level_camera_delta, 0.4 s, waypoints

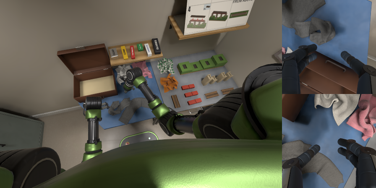R -80 810 427, 2 92 38, 63 -30 71, 40, tips 0 -29 146, 12 28 146, -12 27 147. L -277 812 247, 15 94 31, -85 29 -44, 54, tips 0 36 145, 12 -35 146, -12 -35 147. Base. Camera 939, 0 91 41, 100 0 0

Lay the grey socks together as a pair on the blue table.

R516507493504488490499t500501500i500499500m500499500 L500496494502495497501t500499500i500500500m500500500
